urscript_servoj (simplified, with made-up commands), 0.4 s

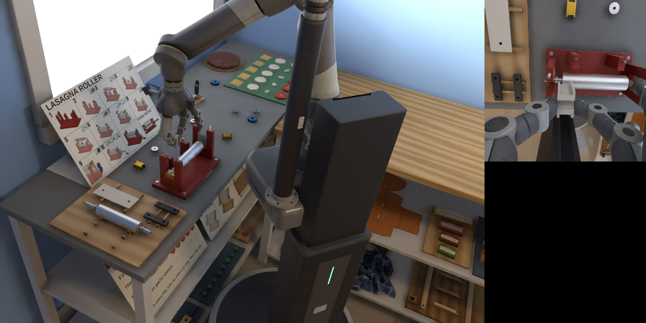R joints -19 7 43 121 -27 63 99, 281 352 1065, 4 -3 -100, 66 -75 5, 14, tips 0 -20 175, 30 98 175, 0 18 178, -30 95 176. Torso joints 778. Base. Camera -822 657 1870, 71 -35 -62, -38 -92 8
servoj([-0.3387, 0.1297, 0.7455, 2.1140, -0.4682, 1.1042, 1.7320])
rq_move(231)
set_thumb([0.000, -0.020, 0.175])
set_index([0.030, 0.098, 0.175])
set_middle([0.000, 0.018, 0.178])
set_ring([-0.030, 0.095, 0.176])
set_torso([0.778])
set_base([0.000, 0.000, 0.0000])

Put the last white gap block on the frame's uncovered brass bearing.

servoj([-0.4041, 0.1847, 0.7567, 2.1433, -0.4951, 1.0243, 1.8722])
rq_move(255)
set_thumb([0.000, 0.002, 0.165])
set_middle([0.000, -0.017, 0.159])
set_ring([-0.030, 0.094, 0.176])
